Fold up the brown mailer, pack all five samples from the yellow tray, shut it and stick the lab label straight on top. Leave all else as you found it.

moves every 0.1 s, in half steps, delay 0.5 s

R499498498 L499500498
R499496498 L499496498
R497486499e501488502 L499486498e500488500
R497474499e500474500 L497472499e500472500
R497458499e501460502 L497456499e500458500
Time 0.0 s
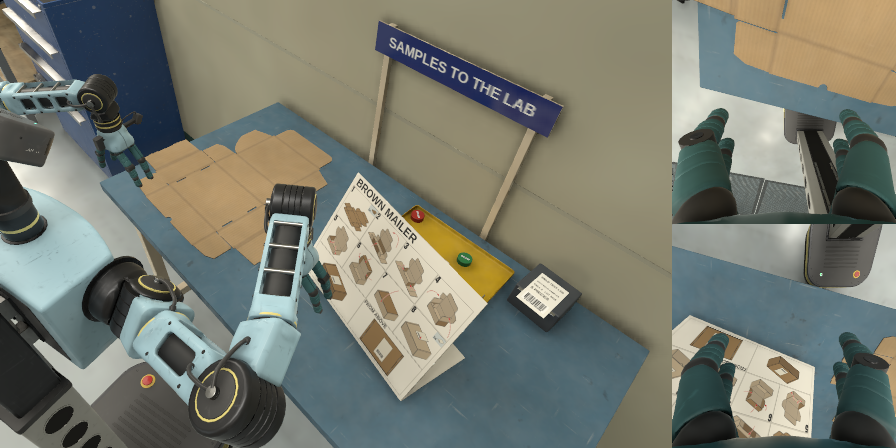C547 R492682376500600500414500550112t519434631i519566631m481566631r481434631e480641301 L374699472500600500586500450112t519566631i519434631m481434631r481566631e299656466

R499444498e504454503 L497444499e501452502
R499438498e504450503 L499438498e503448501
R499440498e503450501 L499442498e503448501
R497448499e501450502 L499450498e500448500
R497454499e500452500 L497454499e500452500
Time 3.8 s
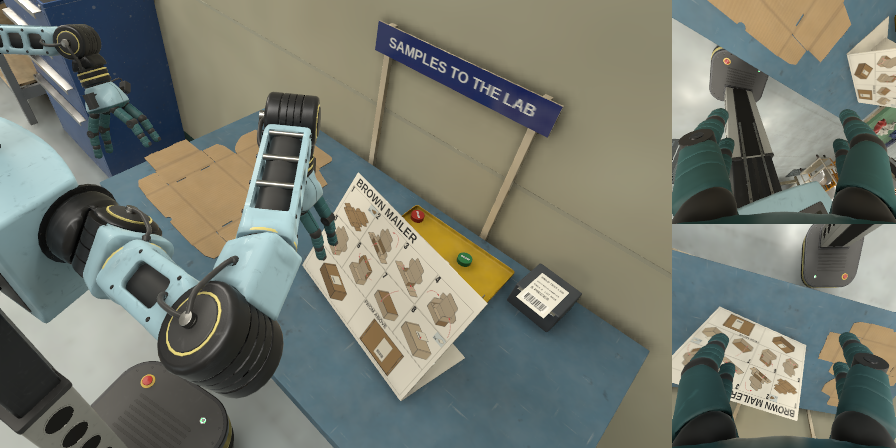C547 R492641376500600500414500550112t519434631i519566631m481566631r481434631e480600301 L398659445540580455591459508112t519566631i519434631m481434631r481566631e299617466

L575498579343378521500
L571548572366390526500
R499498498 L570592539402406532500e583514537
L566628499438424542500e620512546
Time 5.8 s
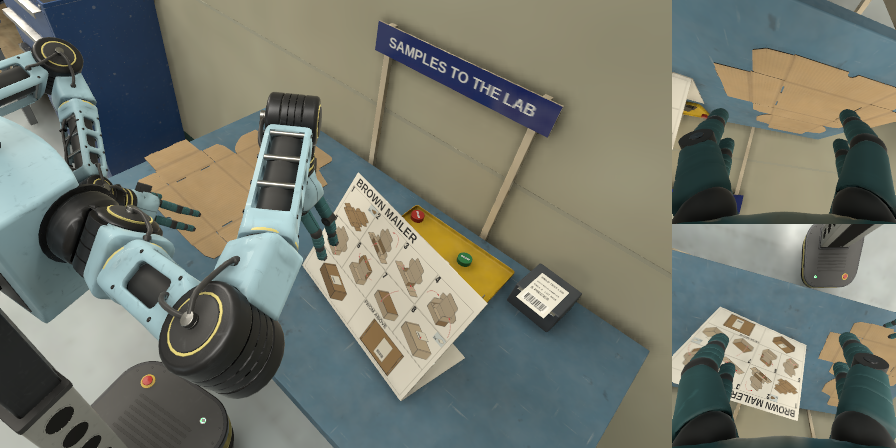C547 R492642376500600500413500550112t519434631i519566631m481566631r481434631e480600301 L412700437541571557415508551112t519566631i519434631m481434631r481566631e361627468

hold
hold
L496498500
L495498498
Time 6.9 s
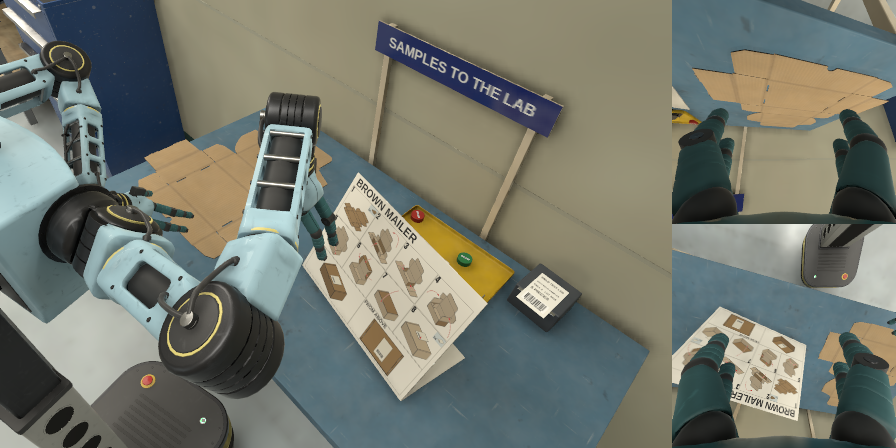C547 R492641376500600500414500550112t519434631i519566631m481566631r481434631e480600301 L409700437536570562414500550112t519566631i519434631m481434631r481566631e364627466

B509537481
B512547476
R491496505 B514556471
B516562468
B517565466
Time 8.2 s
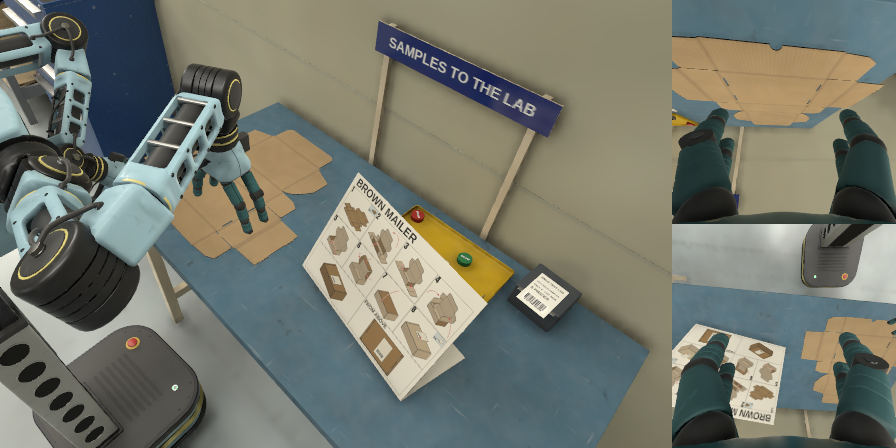C547 R458641393500600500424500565112t519434631i519566631m481566631r481434631e431600323 L388700468547570554424500565112t519566631i519434631m481434631r481566631e348627507

hold
hold
hold
hold
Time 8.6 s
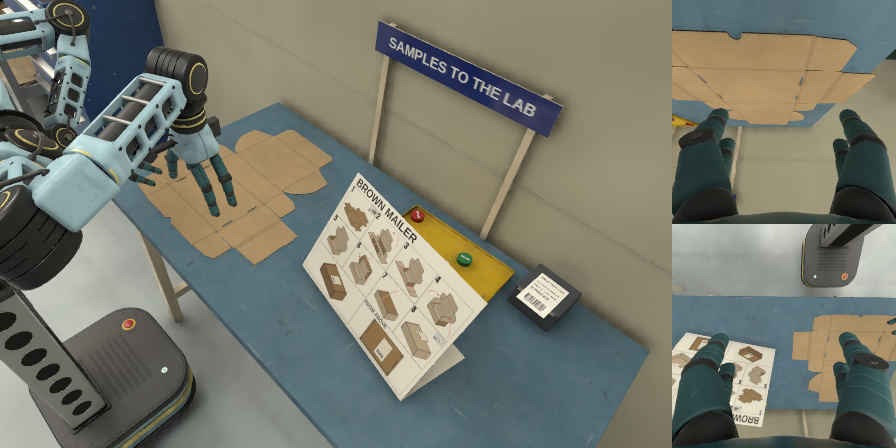C547 R447641401500600500429500570112t519434631i519566631m481566631r481434631e416600332 L381700481550570551429500570112t519566631i519434631m481434631r481566631e345627521

hold
hold
hold
hold
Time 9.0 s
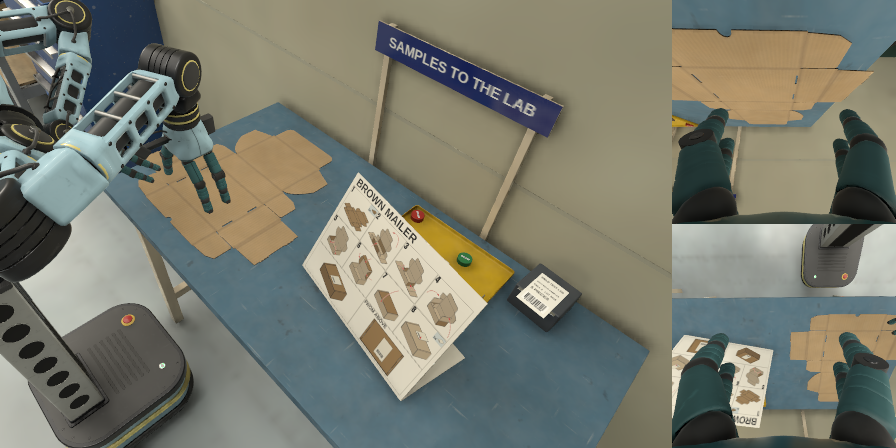C547 R446641401500600500429500571112t519434631i519566631m481566631r481434631e415600332 L381699481551570551429500571112t519566631i519434631m481434631r481566631e345627521

hold
R494500502501500502500
R486504512505502506500
R472510529513506515500
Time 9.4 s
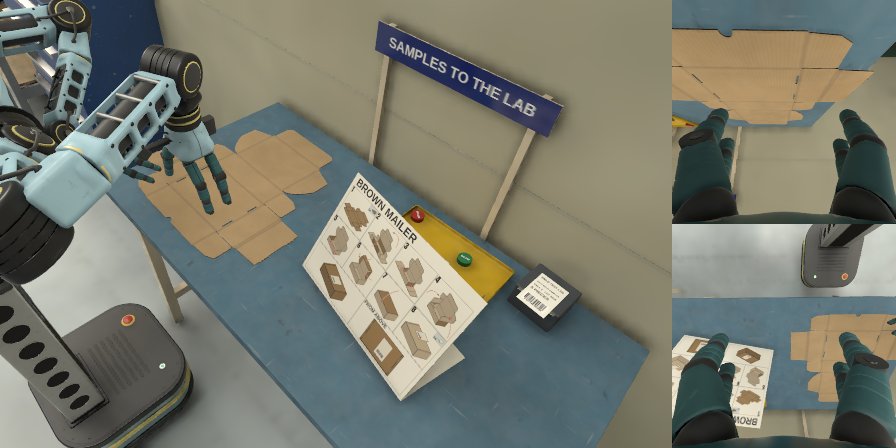C547 R446641401500600500429500570112t519434631i519566631m481566631r481434631e415600332 L381700482551570551429500571112t519566631i519434631m481434631r481566631e345627521

R455514549525512526500e503504500
R437516571535520541500e501498502
R420510591546530556500e501500502
R408494611553542573500e504502502
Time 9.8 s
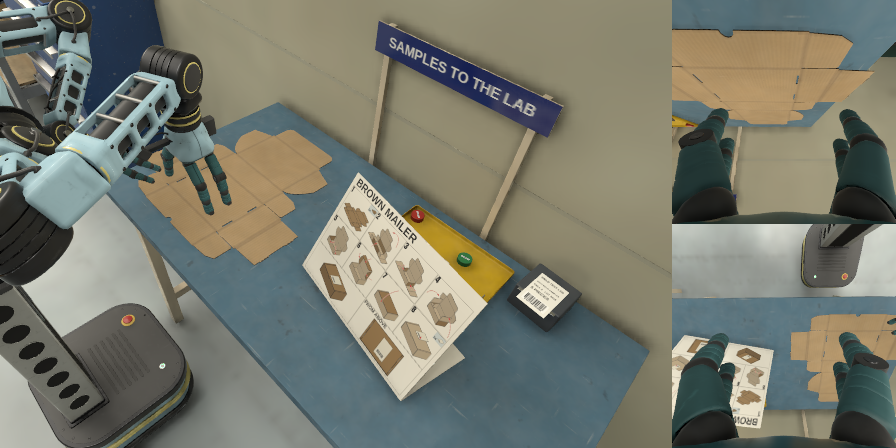C547 R446642401499600501429499571112t519434631i519566631m481566631r481434631e415600332 L381700482551570551429500571112t519566631i519434631m481434631r481566631e345627521

R409472624557558588500e504506502
R424448635556574605500e503506497
R455426637551592620500e503504500
R500416632541608636500
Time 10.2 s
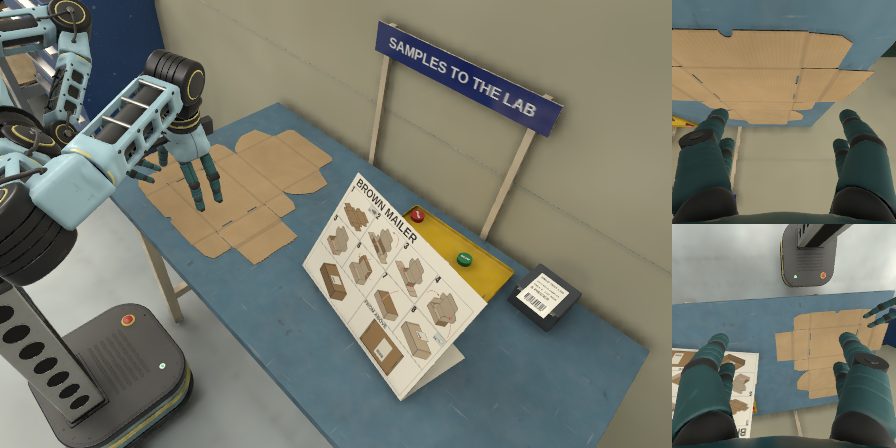C547 R438644410484597515437478574112t519434631i519566631m481566631r481434631e416601333 L381700482551570551429500571112t519566631i519434631m481434631r481566631e345627521

R555422616529620650500
R611454592514630660500
R653504561502634667500e504510499
R674566527489634668500e508512501
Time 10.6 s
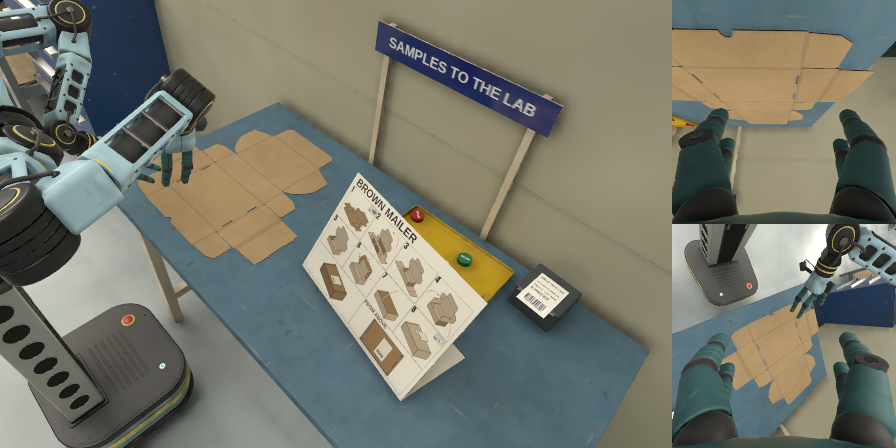C547 R423639432452569554487433573112t519434631i519566631m481566631r481434631e417601333 L381700482551570551429500571112t519566631i519434631m481434631r481566631e345627521

R667624498476626656500e519522507
R639668483465610634500e535538512
R591692480455586610500e548554525
R537704484445558592500e555566529
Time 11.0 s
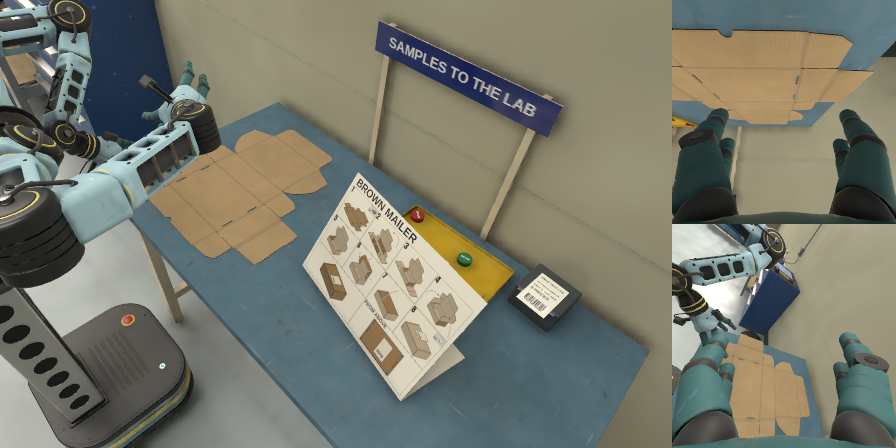C547 R433626453468518593583458537112t519434631i519566631m481566631r481434631e419603333 L381700482551570551429500571112t519566631i519434631m481434631r481566631e345627521

R483698486441532585500e552572532
R437678488443510581500
R403648489449494579500
R387614489458484571500
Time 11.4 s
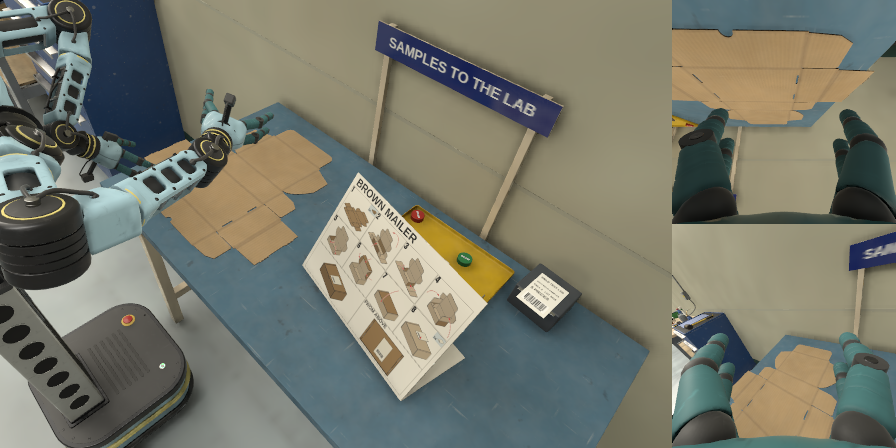C547 R462646454520526595586541471112t519434631i519566631m481566631r481434631e424608336 L381699482551570551429500571112t519566631i519434631m481434631r481566631e345627521

R387582492469480562500
R400554494478480551500
R419532496484482540500
R446516496491488526500
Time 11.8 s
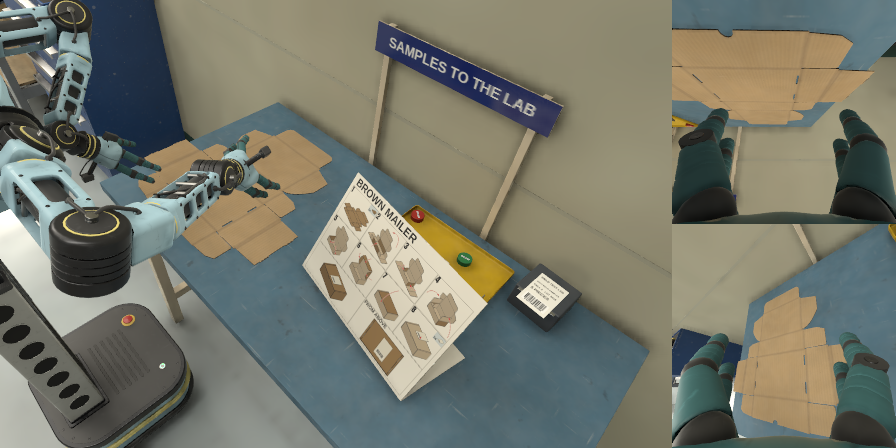C547 R459681451513563576551562440112t519434631i519566631m481566631r481434631e432620341 L381700482551570551429500571112t519566631i519434631m481434631r481566631e345627521

R472506498
R489502499500498506500
hold
hold
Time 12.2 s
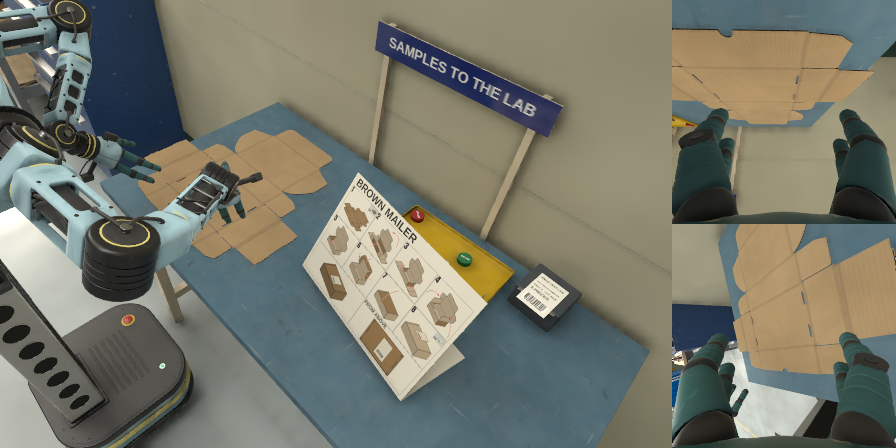C547 R441695450481575564535566433112t519434631i519566631m481566631r481434631e435627345 L381700482551570551429500571112t519566631i519434631m481434631r481566631e345627521

hold
hold
hold
hold
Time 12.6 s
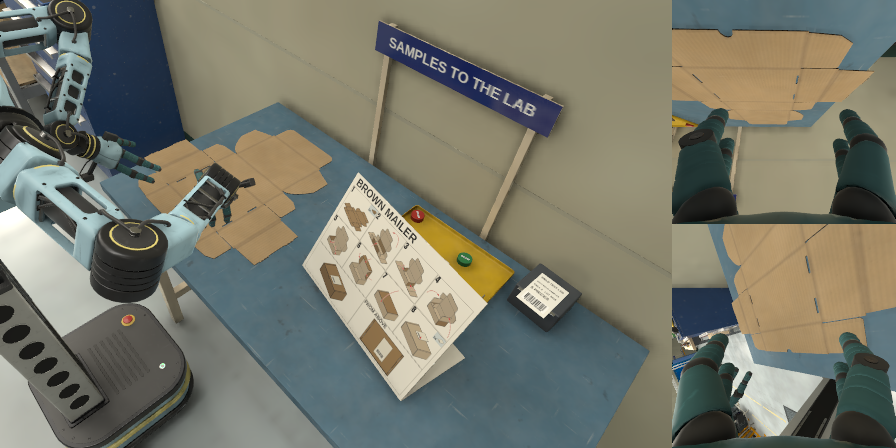C547 R436697449472574561532567433112t519434631i519566631m481566631r481434631e436629346 L381700482551570551429500571112t519566631i519434631m481434631r481566631e345627521

R496496501
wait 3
E500501
E495511
E487526
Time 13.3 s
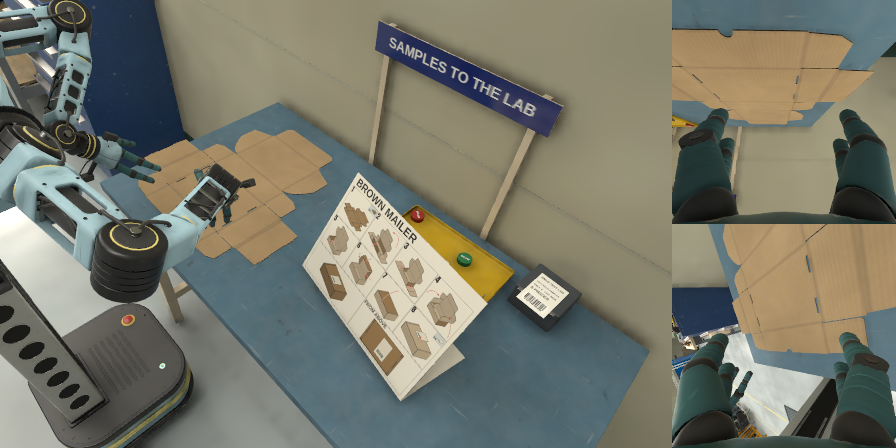C547 R436696449471574561531567433112t519434631i519566631m481566631r481434631e436629346 L381700482551570551429500571112t519566631i519434631m481434631r481566631e345627521

E483535
E486529
hold
hold
hold
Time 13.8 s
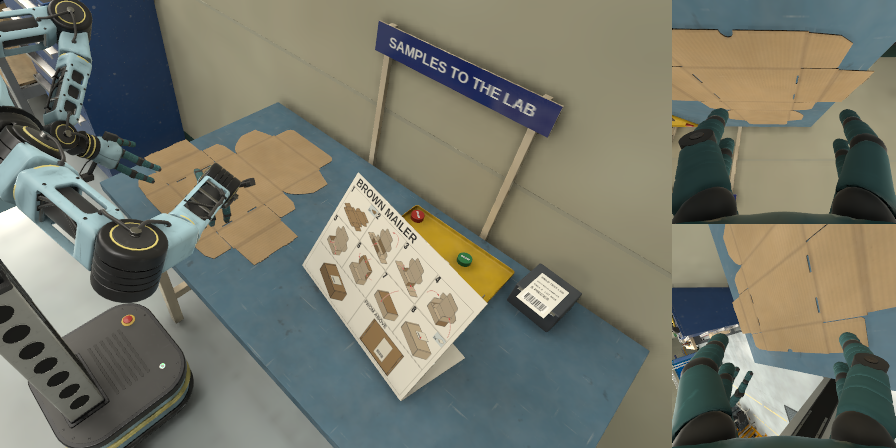C547 R436696449471574561531567433112t519434631i519566631m481566631r481434631e436629346 L381700482551570551429500571112t519566631i519434631m481434631r481566631e345627521

hold
hold
hold
R507518484489494491500t500506500i500494500m500494500r500506500 L507514544494500506500t500494500i500506500m500506500r500494500
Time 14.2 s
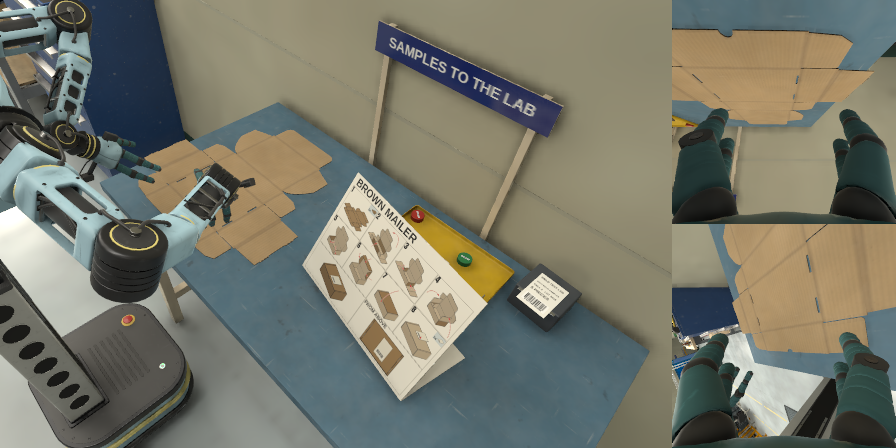C547 R436696449471574561531567433112t519434631i519566631m481566631r481434631e436629346 L381700482551570551429500571112t519566631i519434631m481434631r481566631e345627521

R516536470477488483500t500512500i500488500m500488500r500512500 L515528589489500511500t500488500i500512500m500512500r500488500
R523552461469482477500t500512500i500488500m500488500r500512500 L523538626484500515500t500488500i500512500m500512500r500488500
R524556459465482476500t500502501i500496501m500496501r500504501 L523540635483500514500t500498501i500504501m500504501r500496501
R524558456465482476500t500512502i500481502m500481502r500519502 L524540636482500515500t500488501i500519502m500519502r500481502e399484552
R524558454463482474500t500504500i500494501m500494501r500506501 L524540633483500517500t500496500i500506501m500506501r500494501e401508545
R526558452463482474500t500516500i500478500m500478500r500522500e507522513 L524540633483502517500t500485500i500523500m500523500r500478500e406528533
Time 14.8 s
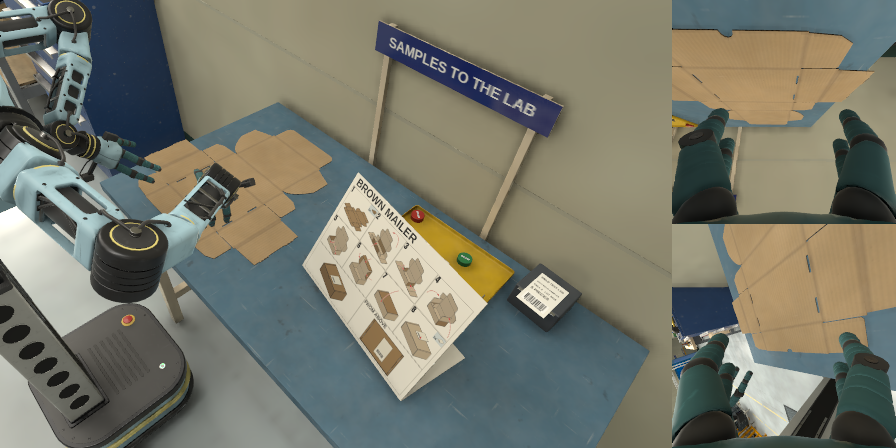C547 R436698448472576558534565432109t519438631i519563631m481563631r481437631e436629346 L382701485549571550429500571109t519562631i519437631m481437631r481563631e340625525

R526558455463482474500t500496498i500506498m500506498r500494498e508534523 L524540633484502515500t500503499i500495498m500495498r500506498e426532522
R526556458465482476500 L523540635483502514500t500505499i500492498m500492498e457520511
R524558456465480476500 L523542635484500515500
R524558456466480474500 L526540635484500515500e501516499
